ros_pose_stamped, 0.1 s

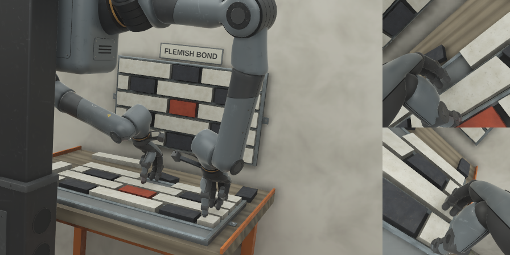R 207 -407 49, 0 0 -100, 100 -3 0, 55, tips 17 11 124, 27 83 125, 6 82 125, -14 43 56. L 349 -148 44, -10 1 -99, -99 3 10, 54, tips 16 -11 124, 27 -82 125, 6 -82 125, -14 -43 57. Base. Camera -889 -742 489, 92 35 -19, 37 -92 10
right_pose: {position: {x: 0.2070, y: -0.4074, z: 0.0487}, orientation: {x: -0.719, y: -0.695, z: 0.002, w: 0.001}}
right_gripper: {position: 0.0547}
right_thumb: {thumb_x: 0.0169, thumb_y: 0.0111, thumb_z: 0.1237}
right_index: {index_x: 0.0268, index_y: 0.0825, index_z: 0.1248}
right_middle: {middle_x: 0.0056, middle_y: 0.0821, middle_z: 0.1251}
right_ring: {ring_x: -0.0136, ring_y: 0.0427, ring_z: 0.0562}
left_pose: {position: {x: 0.3487, y: -0.1483, z: 0.0441}, orientation: {x: 0.694, y: -0.718, z: -0.039, w: 0.032}}
left_gripper: {position: 0.0543}
left_thumb: {thumb_x: 0.0164, thumb_y: -0.0110, thumb_z: 0.1236}
left_index: {index_x: 0.0267, index_y: -0.0817, index_z: 0.1246}
left_middle: {middle_x: 0.0056, middle_y: -0.0819, middle_z: 0.1251}
left_ring: {ring_x: -0.0136, ring_y: -0.0429, ring_z: 0.0568}
base: {forward: 0.0000, left: 0.0000, turn_left: 0.000}

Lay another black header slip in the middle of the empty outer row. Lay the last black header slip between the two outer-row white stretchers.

right_pose: {position: {x: 0.2466, y: -0.4090, z: 0.0685}, orientation: {x: -0.763, y: -0.647, z: 0.002, w: 0.001}}
right_gripper: {position: 0.0582}
right_thumb: {thumb_x: 0.0170, thumb_y: 0.0086, thumb_z: 0.1237}
right_index: {index_x: 0.0266, index_y: 0.0830, index_z: 0.1248}
right_middle: {middle_x: 0.0056, middle_y: 0.0835, middle_z: 0.1251}
right_ring: {ring_x: -0.0136, ring_y: 0.0417, ring_z: 0.0612}
left_pose: {position: {x: 0.3645, y: -0.1453, z: 0.0610}, orientation: {x: 0.688, y: -0.724, z: -0.040, w: 0.031}}
left_gripper: {position: 0.0579}
left_thumb: {thumb_x: 0.0165, thumb_y: -0.0088, thumb_z: 0.1235}
left_index: {index_x: 0.0266, index_y: -0.0830, index_z: 0.1245}
left_middle: {middle_x: 0.0056, middle_y: -0.0841, middle_z: 0.1250}
left_ring: {ring_x: -0.0136, ring_y: -0.0424, ring_z: 0.0611}
